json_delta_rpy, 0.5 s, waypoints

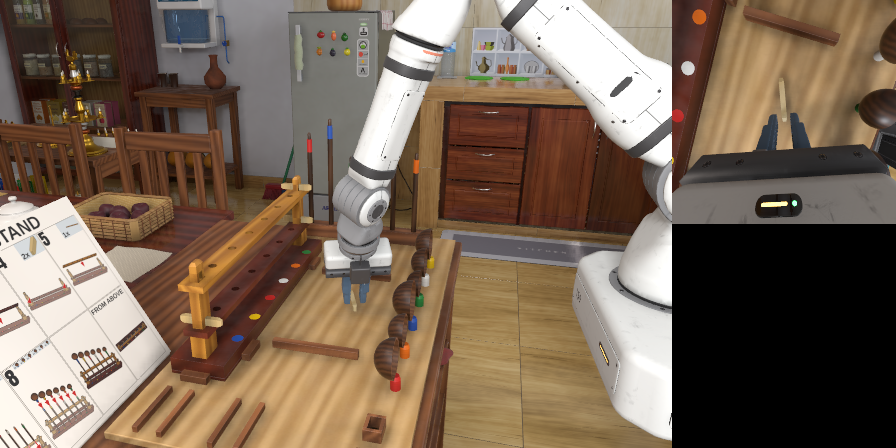R 531 -119 46, 9 -33 -94, -96 -28 0, 18. Base. Camera 393 785 542, 17 -92 -36, -98 -18 -1

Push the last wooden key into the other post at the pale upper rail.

{"arm": {"position": {"x": 1.5, "y": -7.9, "z": -20.0}, "rotation": {"roll": 0.0, "pitch": -0.1, "yaw": 0.5}}, "base": {"forward": -0.1, "left": 0.1, "turn_left": 0.1}}
